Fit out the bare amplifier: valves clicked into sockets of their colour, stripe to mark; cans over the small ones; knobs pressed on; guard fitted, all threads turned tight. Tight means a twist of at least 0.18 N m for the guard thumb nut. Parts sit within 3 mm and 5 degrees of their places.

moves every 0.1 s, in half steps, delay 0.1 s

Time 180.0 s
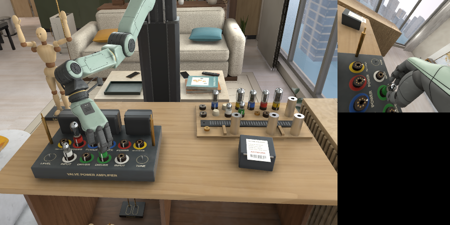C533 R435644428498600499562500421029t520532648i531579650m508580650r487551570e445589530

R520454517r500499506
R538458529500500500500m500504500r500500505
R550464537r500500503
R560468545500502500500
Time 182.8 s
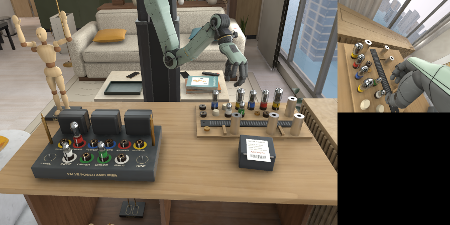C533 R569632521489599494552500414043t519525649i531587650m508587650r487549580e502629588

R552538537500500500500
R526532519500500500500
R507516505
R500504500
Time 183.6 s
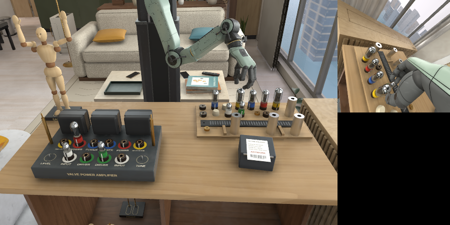C533 R579640527488599493551500414043t520525649i531587650m508587650r487549580e505629592

R500540500t500506500i500496500m500495500
R500536500m500495500
R500528500t500505500i500496500m500495500
R500518500t500505500i500496500m500495500
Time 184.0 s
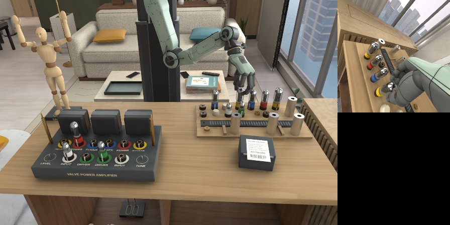C533 R579648528488599493551501414034t520530649i531583650m508583650r487549580e502630594

Rt500500499i500496500m500500499
Ri500496500m500501499
Rt500509498i499498499m500495499r500500499
Rt502524494i498492498m500488497r500500497
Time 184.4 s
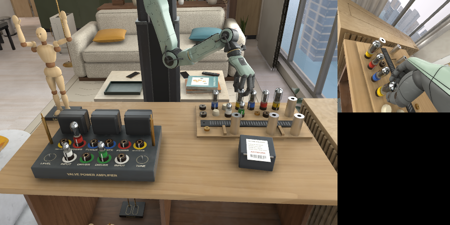C533 R579650528488599493551500414032t519530648i531579650m508582649r487549580e501631594

Rt503531490i498488496m499486495r500500496
Rt503529491m499486495r500500496
R500498500t503527491i498487496r500500497
R500480500r500500497
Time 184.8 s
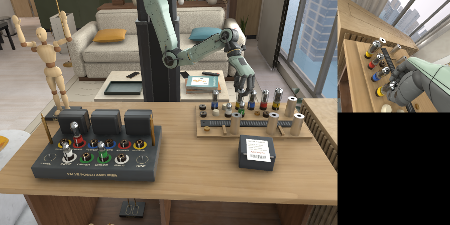C533 R579650528488599493551500414027t520534648i531580650m508581650r487549575e501631594

R495458497r500500497
R473442489502504500500
R447434480506508501500r500501497
R417434469508512500500t503531490i498485496m500484494r500501497
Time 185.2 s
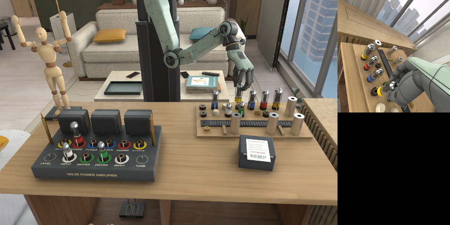C533 R575640526488599494550501413027t520534648i530580650m508581650r487549572e502630593

R397438461508516500500t503534487i498483495m500482492r500501497
R385448455504518499500t504538485i498481494m499480492r500501498
R383458451500516498500r500501498
R378466448498516498500r500502499
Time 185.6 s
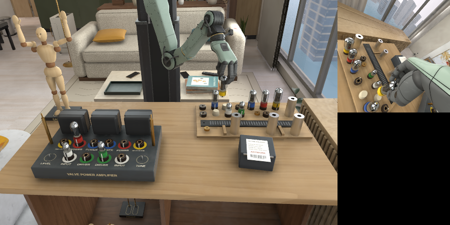C533 R553628518489599500539504408026t520534648i531579650m507580650r487550568e500630587

R378474448496516499500
R378478446496514499500
R378480446496514499500
R378480446496516499500
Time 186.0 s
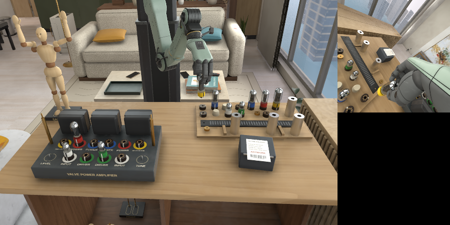C533 R526622507492600498529500404026t520535648i531579650m507580650r487552568e492630584

R378480448496516499500
R378482448496516499500
R378482448498516500500
R378482448498516502500
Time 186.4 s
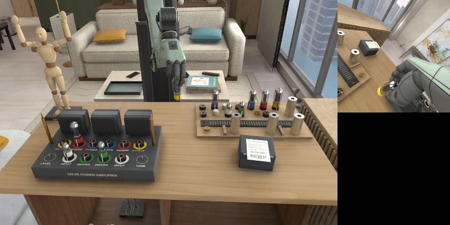C533 R500618495494600496518497402026t520535648i531579650m507580650r487552568e483630578

R378482448498516502500
R378484450500516500500
R378482450500516500500
R376484451500516502500
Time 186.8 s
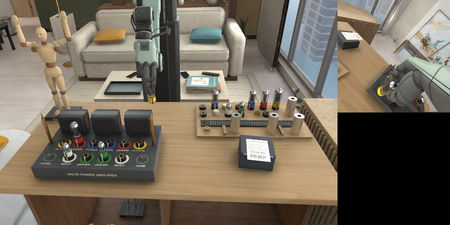C533 R473614484494600497506498400026t520535648i531579650m507580650r487552568e474627569

R376486451503516504500
R379490452503514504500
R379492452501514504500
R377494453499516504500
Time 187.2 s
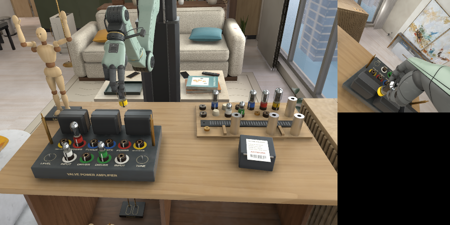C533 R445612474493600500495500400026t520535648i531579650m507580650r487552568e463621559

R377496453499516504500
R377502455499514506500
R377508457499514506500
R380520458499514506500t503537485m500480491
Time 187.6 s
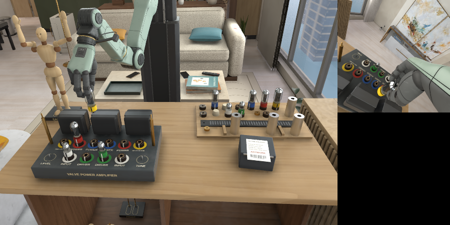C533 R418612465490600502484501401026t520535648i531579650m507580650r487552568e451613552

R386536457500514508500
R410558454499512506500
R438574453499510504500
R467574466499508504500
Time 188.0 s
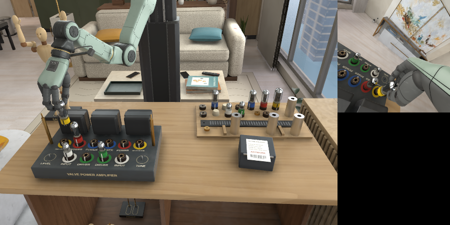C533 R395621456488599504475501403026t519535648i531579650m507580650r487552568e441607548

R486562480
R498536490
hold
R504502499498500500500
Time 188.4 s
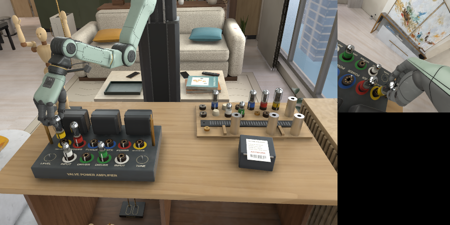C533 R391632452487599505472501404026t519535648i531579650m507580650r487552568e441607548

hold
hold
R504502501498500500500
R505504503496500499500
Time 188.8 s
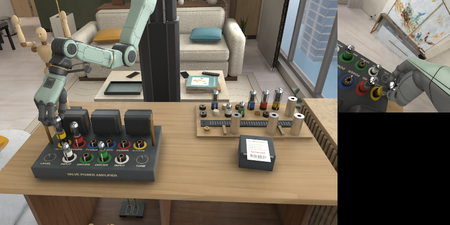C533 R391632452487599504472500404026t519535648i531579650m507580650r487552568e442608549

R503508504
R500510502
R500514500
R500514500
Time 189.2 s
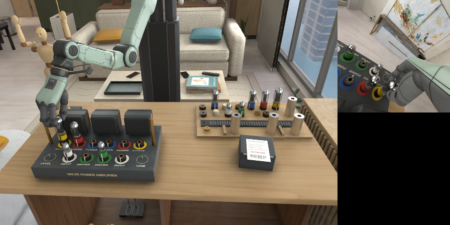C533 R392634452487599502472498404026t519535648i531579650m507580650r487552568e442609550

R500510502
hold
hold
hold
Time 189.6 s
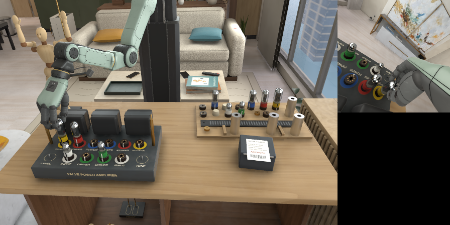C533 R392636452487599502472499404026t519535648i531579650m507580650r487552568e443610551

R500504498
R500508498
R502514500
R502518500
R500524500
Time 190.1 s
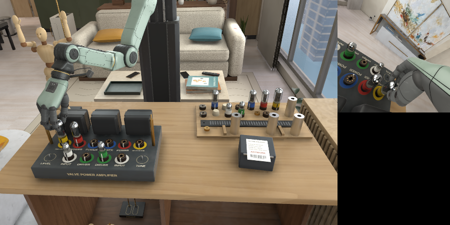C533 R392637452487599502472498404026t519535648i531579650m507580649r487552568e443610551

R500530500
R500534500
R500538500t506538484i497483494m500481492
R500540500
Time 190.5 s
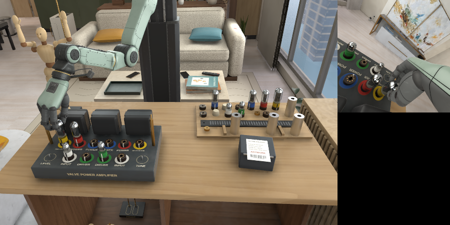C533 R392638452487599501472497404026t518534648i531579649m507580649r487552568e443610551

R500542500
R500542500
R500540500
R500528500
R500514500
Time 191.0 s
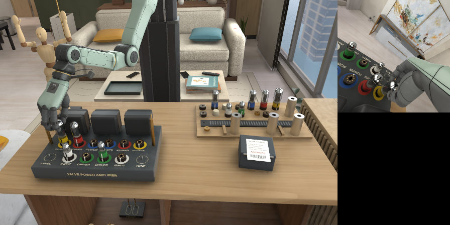C533 R392638452486599501472497404026t518535647i531579649m507580649r487552568e443610551

R500502500
R500492500
R500492500
hold
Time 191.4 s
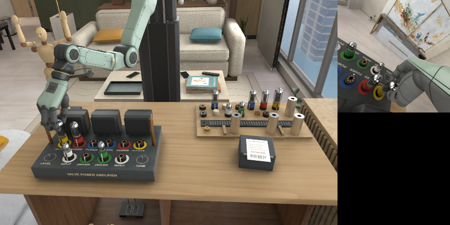C533 R392638452487599503472499404026t518534648i531579649m507580649r487552568e443610551

hold
R500496500t502520495i499491498m500490497
R500498500t499500500i500499500m500499500
Rt500499500i500501500m500501500
hold
Rt500500499i500501499m500501499
